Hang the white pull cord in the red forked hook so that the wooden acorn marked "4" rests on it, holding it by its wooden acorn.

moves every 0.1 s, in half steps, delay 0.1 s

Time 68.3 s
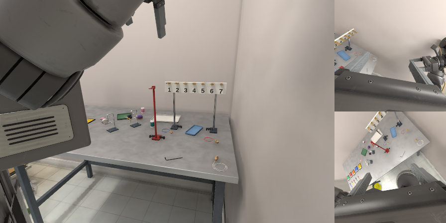C519 R482484376506581559577533445110e527437300 L462457428586544475489467406110e364451489

hold
B495500500
B482500500
B467500500
B454500500
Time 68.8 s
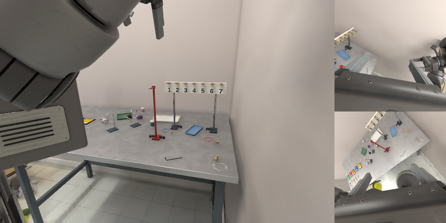C519 R480485374506581558577534445110e525437298 L460458427586545474489467406110e362451488

B448500500
B449500500
B456500500
B469500500
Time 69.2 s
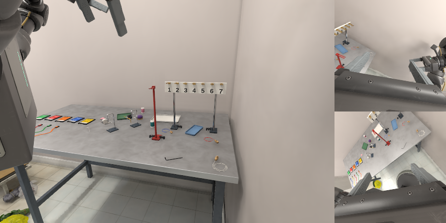C519 R459484360507581559577533446110e508437286 L439456412586544475489468406110e345451476

B486500500
hold
hold
hold
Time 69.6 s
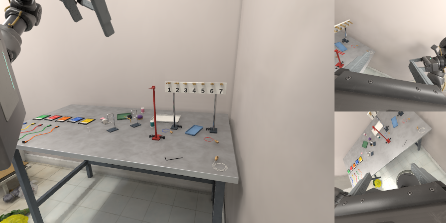C519 R455484358506581559577533445110e501437281 L436457410586544475489467406110e338451471

hold
hold
R497502497 L497502497
R502514501e500512500 L503514503e500512500
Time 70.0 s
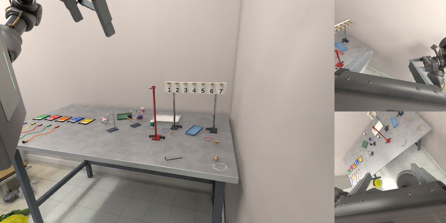C519 R455484357506581559577533445110e501437282 L435457410586544475489467406110e338451471

R505528504e500528500 L505528504e500528500
R502542501e500542500 L502542501e500542500
R498552499e502548501 L498552499e500548503
R498554499e503548503 L498554499e500548503
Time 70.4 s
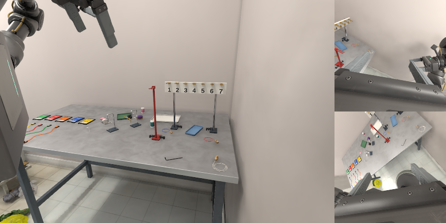C519 R456491358506581558577534445110e501442282 L436464410586544475489467406110e338456471

R500548500e503546503 L498548499e499544502
R500542500e500542500 L500542500e500542500
R500540500e500542500 L500540500e500542500
R500540500e498542499 L500540500e501542498
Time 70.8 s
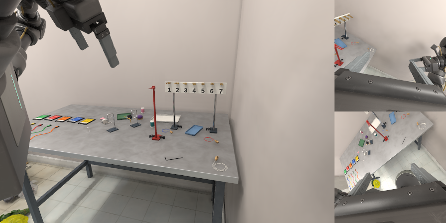C519 R456501358506581559577533445110e502451282 L436474410586544475489467406110e338465472

R500544500e500544500 L500544500e500544500
R500542500e500544500 L500542500e500542500
R500540500e500542500 L500540500e500540500
R500536500e498540499 L500536500e501538498
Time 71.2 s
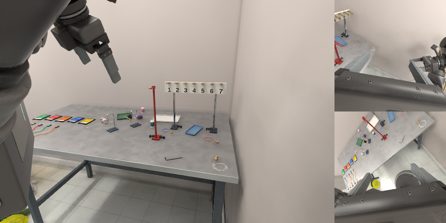C519 R456509358506581559577533445110e502460282 L436481410586544475489467406110e338474472

R498528499e495536496 L500526500e501534496
L500512497
hold
hold
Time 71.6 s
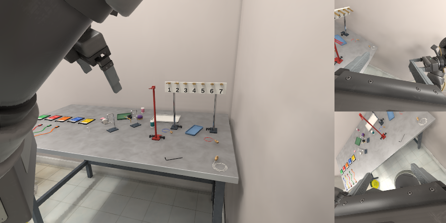C519 R455514358506581558577533445110e501467282 L436487410586544475489467406110e338481471

hold
hold
R518514510498500499500e505506497
R536530519497500497500e508510494
R556546533495500496500e511514493
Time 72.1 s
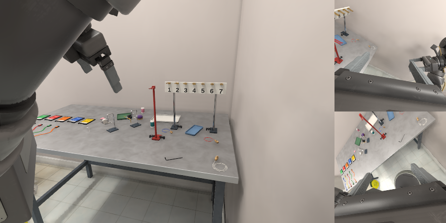C519 R457515358507581558577533445110e501467281 L436487410586544475489467406110e338480471

R568556540497498495500e512516495 L502500501
R575560544497498495500e522528511
R575560544497500495500e526530519
R575562544494500495500e522530523
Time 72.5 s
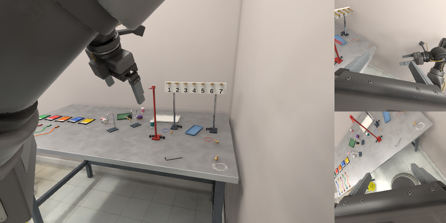C519 R469526366509583556578529445110e504471282 L436487410586544475489467406110e338481471

R575562544495498493500e524536527
R575562544495498493500e529546531
R575562544497500495500
R577562545497500495500
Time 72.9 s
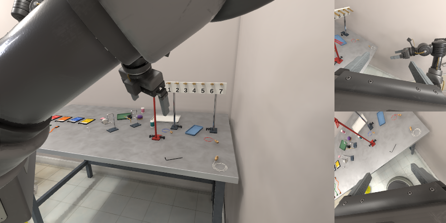C519 R485538375511584552580524445110e510479287 L436487410586544475489467406110e338481471

R577562545495500493500
R575562544495500493500
R574560545495498493488
R574560545495498493500e512540536
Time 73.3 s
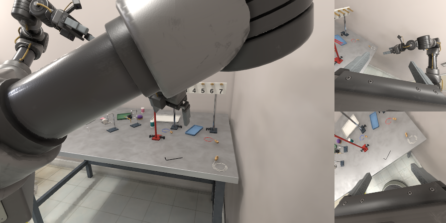C519 R500551384514586549581519444110e515489295 L436487410586544475489467406110e338481471

R575562544497500495479e509538536
R575562544497500495500
R575562544495500493488
R576560547495498493500
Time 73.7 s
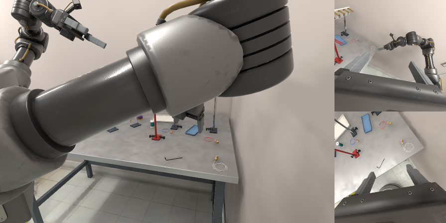C519 R514562392516587546582515444087e517498302 L436487410586544475489467406110e338481471

R574560545495498493489
R574560545497500495500
R571562546497500495488
R570568544495500493500
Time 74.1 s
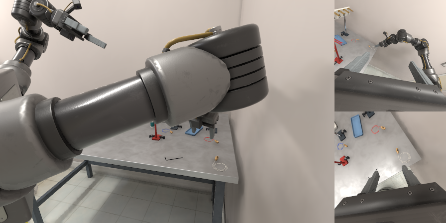C519 R531577403519588543583509445063e517506312 L436487410586544475489467406110e338481471

R563572544495498493489
R548578539496498492500
R533582532498500493500
R519570524498500496500
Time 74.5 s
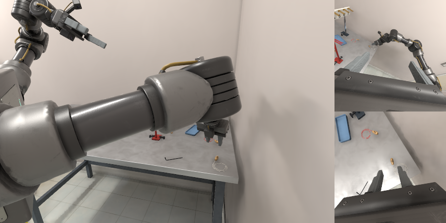C519 R544592411522589539584503446040e514516326 L436487410586544475489467406110e338481471

R512554517498500496500
R505528509
R502512504
hold
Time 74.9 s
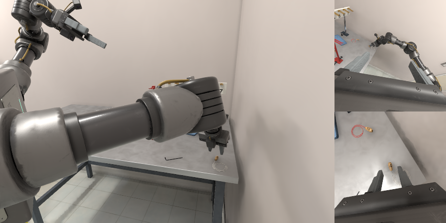C519 R547603415525589538584500446040e511524332 L436487410586544475489467406110e338481471

hold
hold
R504514508500498500490
R509528518
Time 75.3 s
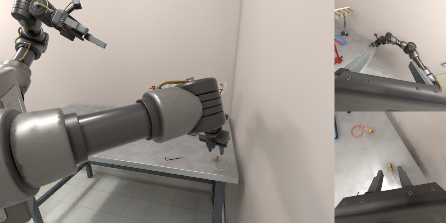C519 R547603415525589538584500446040e511525332 L436487410586544475489467406110e338481471

R511538522499498502500
R512538520
R509532515
R507524511
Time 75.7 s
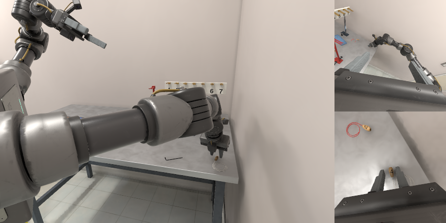C519 R550611419524590538585500447030e507530339 L436487410586544475489467406110e338481471

R505516507
R505510504
R500504503
R500502500
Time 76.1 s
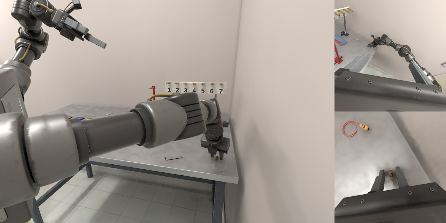C519 R551614421524589538585500447030e504534342 L436487410586544475489467406110e338481471

R500500500500500500470
hold
hold
hold
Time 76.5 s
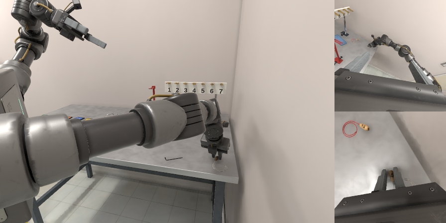C519 R551614421524589538585500447013e504534343 L436487410586544475489467406110e338481471

hold
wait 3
R500478500503500500500
R497452503504498501500
R493422518514494499500
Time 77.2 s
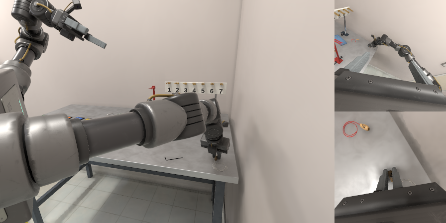C519 R550613421524589538585500447012e504533342 L436487410586544475489467406110e338481471

R482406534524488496500
R479398545531484497500
R478400549535482498500
R478408549535482498500e521474458
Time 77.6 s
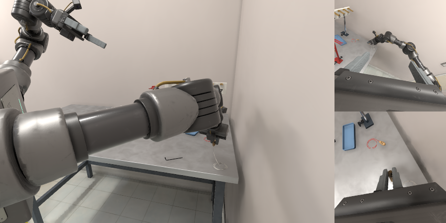C519 R548595427522582552588506453012e510524334 L436487410586544475489467406110e338481471

R475408549537482496500
R469412544537482496500
R464414540537484496500
R458418538534484497500
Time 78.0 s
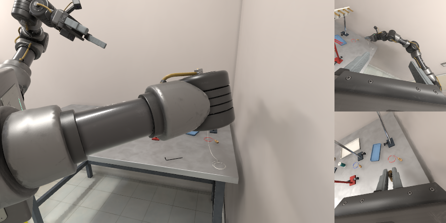C519 R542576437516566574593514467012e514520326 L436487410586544475489467406110e338480471

R452422536537482496500
R443426531537482496500
R438430525537482496500
R432434519534482497500
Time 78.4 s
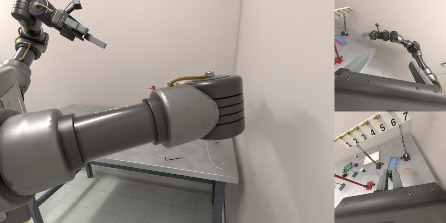C519 R534562443509548587597517481012e517521320 L436487410586544475489467406110e338481471

R425438516534482497500
R416444514537484496500
R413448511537484496500
R413456509537482496500
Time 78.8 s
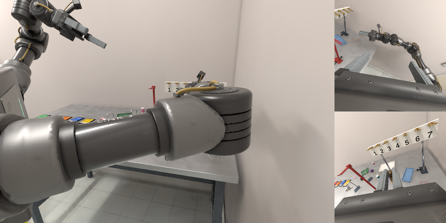C519 R517547448497522598599517499012e518526317 L436487410586544475489467406110e338480471

R411460507537482496500e495540512
R407470506535482498500
R402476505534482497500
R402484503535482495500
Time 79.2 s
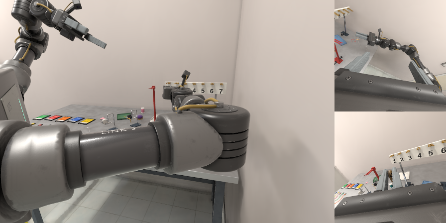C519 R499538449486497599598513515012e518534318 L436487410586544475489467406110e338481471

R402490503537482496500
R406494501534484497500
R412496500531486497500
R429498499525488497500
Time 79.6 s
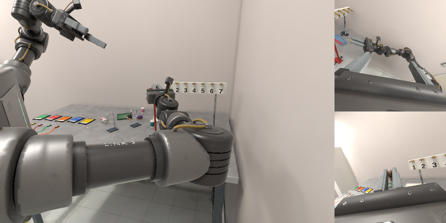C519 R481536449475477594596506527012e513547324 L436487410586544475489467406110e338481471

R447498498520490498500
R472498500
hold
hold
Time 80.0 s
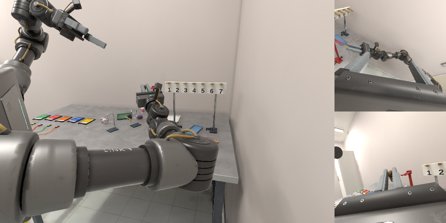C519 R468535449467462587594500535012e509554329 L436487410586544475489467406110e338481471

hold
hold
hold
hold
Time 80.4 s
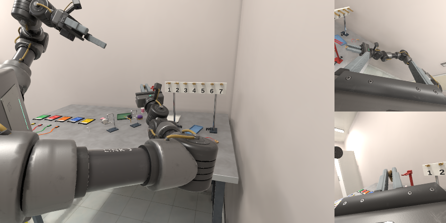C519 R468535449467462587594500535012e509554329 L436487410586544475489467406110e338481471

hold
hold
hold
R512492507499498504500
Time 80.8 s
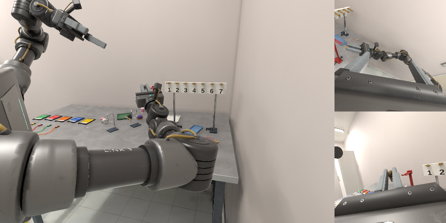C519 R468535449467462587594500535012e509554329 L436487410586544475489467406110e338481471

R524482515498496509500
R528480523496496507500
R523484529496498507500
R517490532
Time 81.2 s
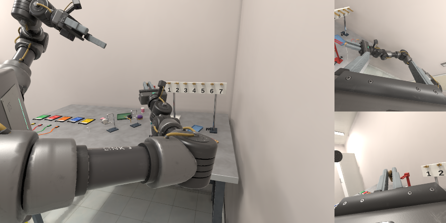C519 R471532452467462587593504537012e508553331 L436487410586544475489467406110e338481471

R512496533
R509502530
R507502529500500500500
R507504526
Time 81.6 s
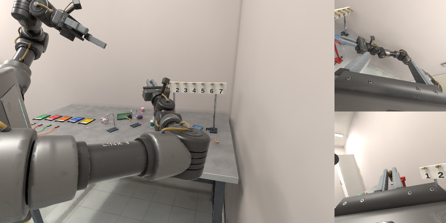C519 R474531458467462587592506538012e505552336 L436487410586544475489467406110e338481471

R505508519
R502510510
R502510504
R502508501
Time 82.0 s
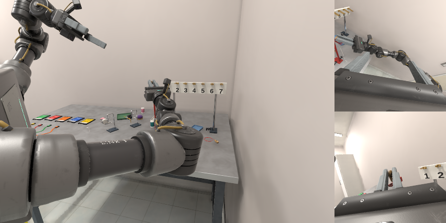C519 R475533463467462587592506538012e502553339 L436487410586544475489467406110e338481471

R500506500
hold
hold
hold
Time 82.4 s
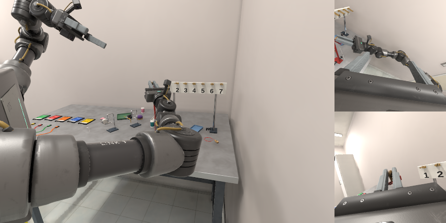C519 R475534463467462587593506537012e502554340 L436487410586544475489467406110e338481471

R498502499498500499520
hold
hold
R501500498
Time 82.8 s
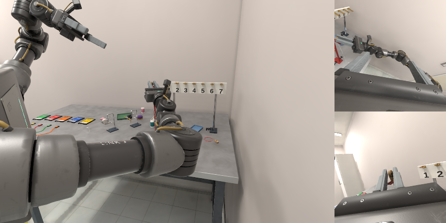C519 R475534463467463587593506537023e502553340 L436487410586544475489467406110e338481471

hold
R504498493
R506498484502500501513
R514494465e524492471
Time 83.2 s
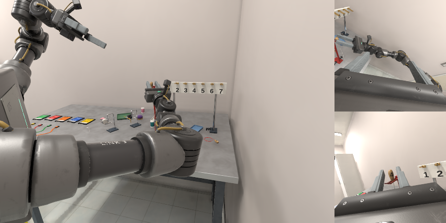C519 R475534463467463587593506537032e503553339 L436487410586544475489467406110e338481471

R519492448500498500500
R529488430
R530486419
R527486423
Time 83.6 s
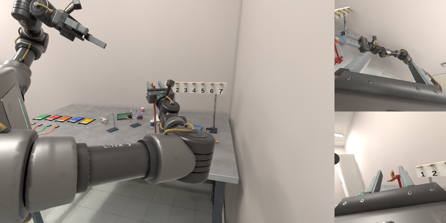C519 R479533453467463587592506538045e509552330 L436487410586544474489467406110e338481471

R522488435
R513492462
hold
hold
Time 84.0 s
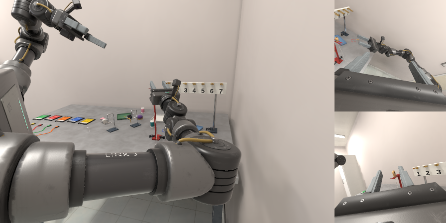C519 R484530440467463587592506538045e516550317 L436487410586544475489467406110e338481471

hold
hold
hold
hold
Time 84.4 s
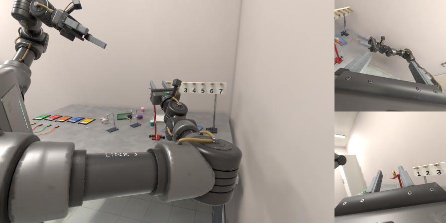C519 R484530440467463587592506538045e516550317 L436487410586544475489467406110e338481471

hold
R500500500
hold
hold
